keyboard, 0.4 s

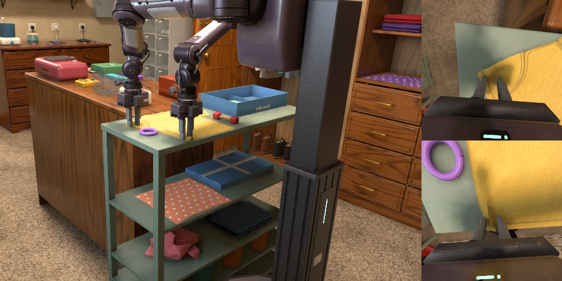R -66 448 1338, 0 100 0, 70 0 71, 24. L -272 447 1452, 0 100 0, 71 0 71, 24. Base. Camera 1362, 2 33 94, 100 -5 0

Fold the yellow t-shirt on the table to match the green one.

R> d4 w4 x17 L> d4 w4 x17
